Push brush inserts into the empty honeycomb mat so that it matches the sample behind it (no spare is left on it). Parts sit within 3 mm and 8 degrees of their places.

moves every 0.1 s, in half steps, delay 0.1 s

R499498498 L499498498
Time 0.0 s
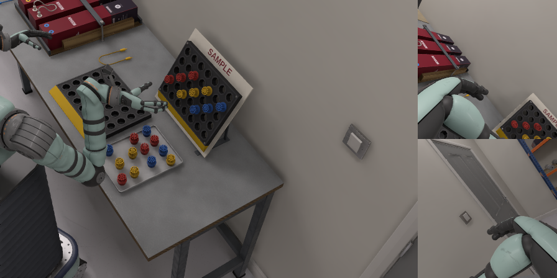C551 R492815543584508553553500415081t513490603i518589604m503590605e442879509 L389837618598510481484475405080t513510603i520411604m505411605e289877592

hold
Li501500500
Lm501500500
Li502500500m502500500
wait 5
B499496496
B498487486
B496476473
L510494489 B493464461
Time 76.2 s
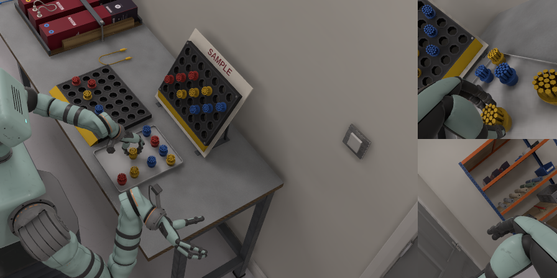C551 R528815421599508507507500400081t513490603i518589604m503590605e467879414 L472914560504600498408503462027t512482604i520442606m505441605e377865573

Lt500503500
Lt500501500
L497496499
L497484499
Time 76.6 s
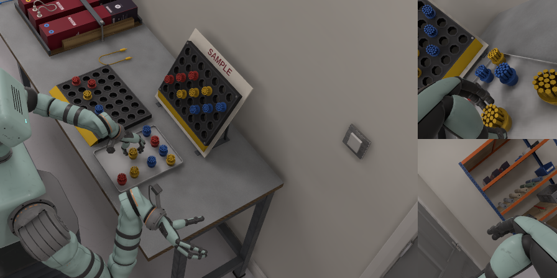C551 R528815421599508507507500400081t513490603i518589604m503590605e467879414 L472914560504600498408503462037t512486604i521436605m505436605e377865573

L498470497
L499452487500504500500e507482515
L500440474503510501500
L500448452503512501500
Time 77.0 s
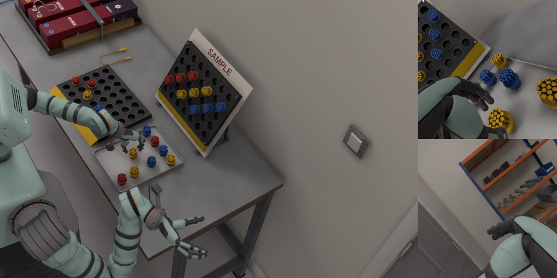C551 R528815421599508507507500400081t513490603i518589604m503590605e467879414 L472908559504600498407503463037t512486604i521435605m505436605e378863574

L499464432503512501500
L498480423503512501500
L500492426502512499500
L500498445500510500500
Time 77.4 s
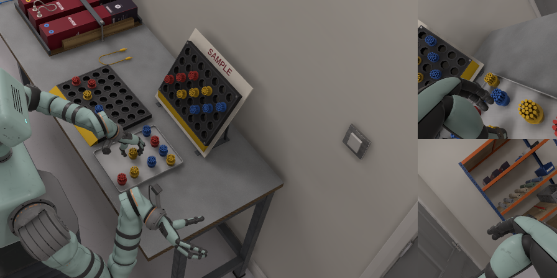C551 R528815421599508507507500400081t513490603i518589604m503590605e467879414 L472900546503600501404503471037t512486604i521435605m505436605e382864573

L498498468
L498498485500502500500
hold
hold
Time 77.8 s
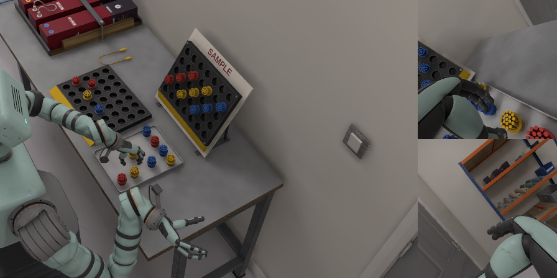C551 R528815421599508507507500400081t513490603i518589604m503590605e467879414 L472900538504600501403504476037t512486604i521435605m505436605e384866570

hold
hold
hold
L498498501
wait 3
L503510501
L509522504
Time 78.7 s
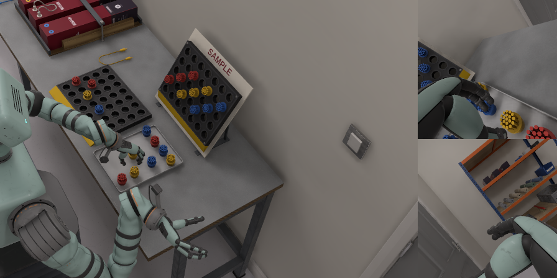C551 R528815421599508507507500400081t513490603i518589604m503590605e467879414 L472900538504600501403504476037t512486604i521435605m505436605e384866570

L511536502
L508544502
L503540501
L500532500t500496500i499502500m500503500
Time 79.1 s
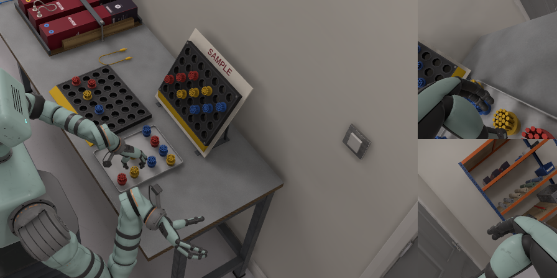C551 R528815421599508507507500400081t513490603i518589604m503590605e467879414 L475908539503600501403503476037t512486604i521435605m505436605e385868568

L497520499t500494500i499504500m500505500
L497510499i500504500m500505500
L497504499t500495500i500504500m500505500
L499500498t500496500i500504500m500505500
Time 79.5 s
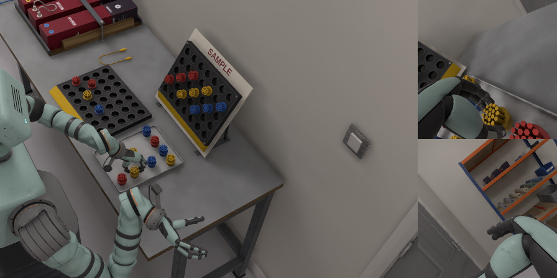C551 R528815421599508507507500400081t513490603i518589604m503590605e467879414 L475914539504600501403504476029t512481605i520439605m505440605e384869567

Lt500496500i500504500m500502500
Lt500501500i500504500m500499500
L497496499t501495499i500501500m500503499
L498484501t501489497i499503499m500506498e505490508
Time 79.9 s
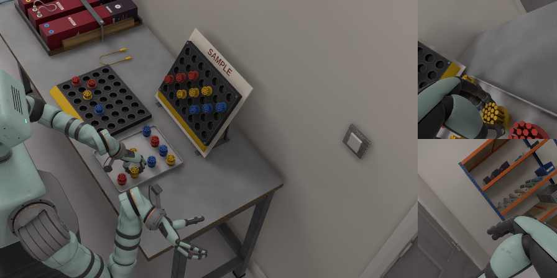C551 R528815421599508507507500400081t513490603i518589604m503590605e467879414 L475914539504600501403504476025t512480605i520442605m505442606e384869566

L497470502t501487497i499503499
L493454512505496492500i499504499
L485442524508490483500t501488497i499506499m500506498
L475442547511486476500t501488497m500507498
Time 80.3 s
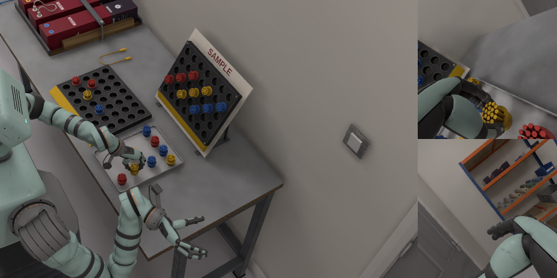C551 R528815421599508507507500400081t513490603i518589604m503590605e467879414 L474908540506600502403506475023t513478604i520441605m505443605e383867569

L467452567513484473500t501486496i499507498m500508497
L459466581516482473500t501484496i499508498e427486523
L455478588517480475500e425484520
L457488592518480479500e428484513
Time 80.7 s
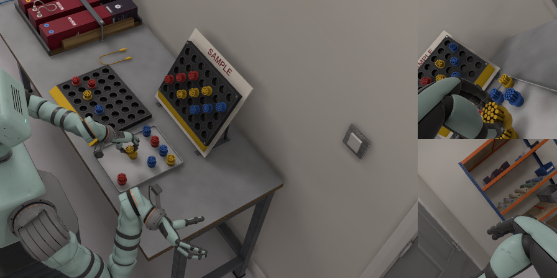C551 R528815420599508507507500400081t513490603i518589604m503590605e467879414 L468898553523596513410527466022t513478604i520442605m505444605e370865573

L458494594517480482500e434482509
L458496594515480486500
L458498594513480491500
L458498594506480498500
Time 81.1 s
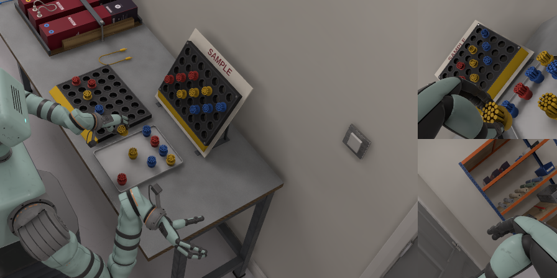C551 R528815421599508507507500400081t513490603i518589604m503590605e467879414 L459897574533590528420543457022t513478604i520442605m505444605e355861575

L459498595499480506500e472462523
L459498595492480510500e483452530
L462498596487480513500e488448529
L462498596481480515500e495446529
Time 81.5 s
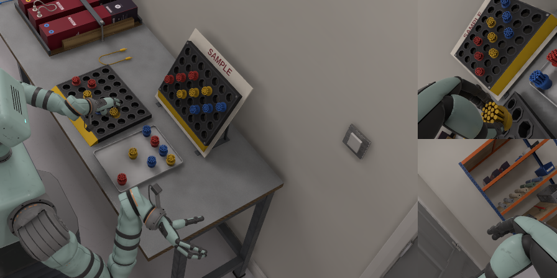C551 R528815421599508507507500400081t513490603i518589604m503590605e467879414 L450897596526591533426541446022t513478604i520442605m505444605e348853580

L461500594479482516500e501444528
L463508590476482515500
L468516584474482514500
L474528567475484513500
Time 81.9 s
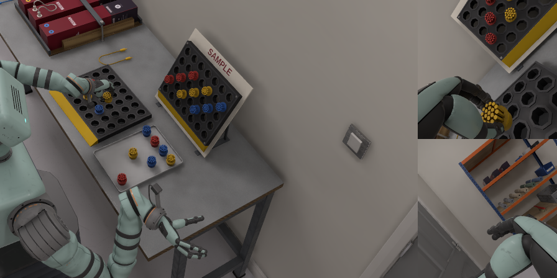C551 R527815421599508507507500400081t513490603i518589604m503590605e467879414 L441899617512597520432523431022t513478604i520442605m505444605e348842585

L482532547479488511500
L491528523485492507500
L494518506493496504500
L497508499498498504500
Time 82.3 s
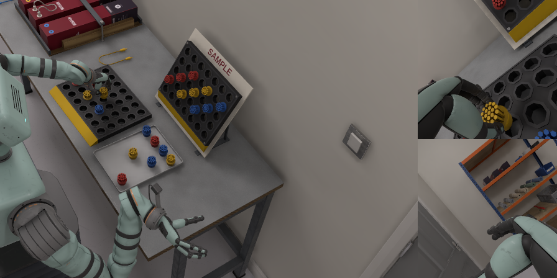C551 R528815421599508507507500400081t513490603i518589604m503590605e467879414 L437906627503600504437505422022t513478604i520442605m505444605e353840587

hold
hold
hold
hold
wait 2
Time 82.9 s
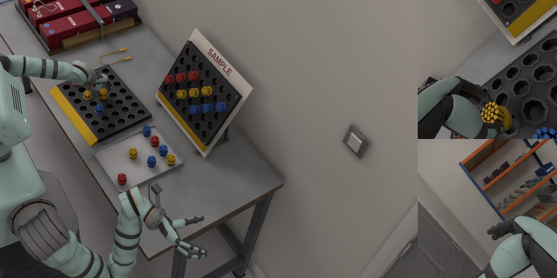C551 R527815421599508507507500400081t513490603i518589604m503590605e467879414 L437907628502600503438503422022t513478604i520442605m505444605e354840587

L500494496
hold
L499496498
hold
L499498498499500498500
L498504497498498497500
